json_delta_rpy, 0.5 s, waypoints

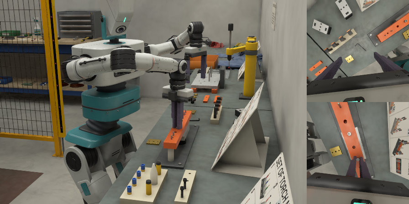R 399 -2 109, 0 0 -100, 99 -11 0, 13. L 283 387 228, 0 0 -100, -14 -99 0, 128. Base. Camera 1136 -1291 649, -53 80 -28, 83 55 -1

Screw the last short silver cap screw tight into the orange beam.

{"right": {"position": {"x": -1.0, "y": 0.5, "z": 2.5}, "rotation": {"roll": 0.2, "pitch": -0.1, "yaw": -63.2}, "grip": 0.00}, "left": {"position": {"x": -0.2, "y": -0.1, "z": 0.0}}}
